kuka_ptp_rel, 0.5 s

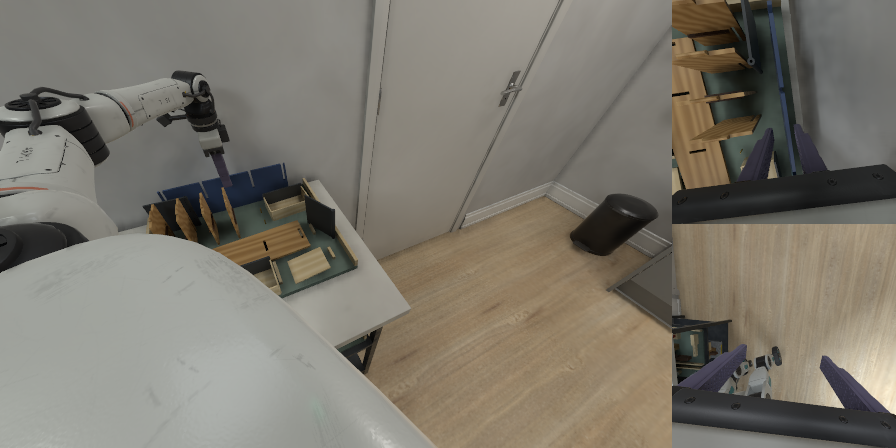R joints 120 80 -90 117 -71 114 -114, 330 -380 1121, 0 0 -100, -42 -91 0, 128. L joints 90 84 -95 54 -89 83 128, 358 731 934, 2 6 -100, 37 93 6, 36. Torso joints 392. Base. Head 43 45. Camera 130 56 1364, 52 48 -71, 68 -73 0

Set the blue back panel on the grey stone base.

L: PTP_REL {A1 -4.20, A2 -0.95, A3 -1.56, A4 -1.29, A5 3.12, A6 -5.02, A7 -0.49}
L: GRIP(0.0)
